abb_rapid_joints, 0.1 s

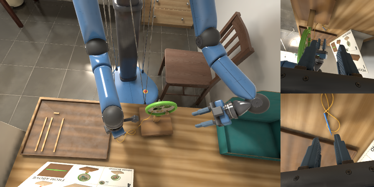R joints -6 26 68 0 -94 81, 593 -163 90, 1 -1 -100, 97 26 1, 30. L joints 14 41 52 48 -106 -101, 633 191 216, -6 -75 -66, 100 -9 0, 44. Torso joints 772. Base. Camera 785 -133 857, -44 14 -89, 19 98 6
T_ROB_R: MoveAbsJ [-6.1,26.5,67.6,-0.4,-93.5,81.2], vmax, fine, tool0;
T_ROB_R: g_MoveTo 30.5;
T_ROB_L: MoveAbsJ [14.1,41.0,51.6,47.5,-105.8,-101.0], vmax, fine, tool0;
T_ROB_L: g_MoveTo 43.6;
Set_torso [772.3];
Set_base [0.0,0.0,0.0];

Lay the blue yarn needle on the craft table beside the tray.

T_ROB_R: MoveAbsJ [-6.0,26.6,72.8,-0.4,-99.2,81.1], vmax, fine, tool0;
T_ROB_L: MoveAbsJ [14.1,41.0,51.5,47.5,-105.7,-101.0], vmax, fine, tool0;
Set_base [-0.1,0.1,0.0];
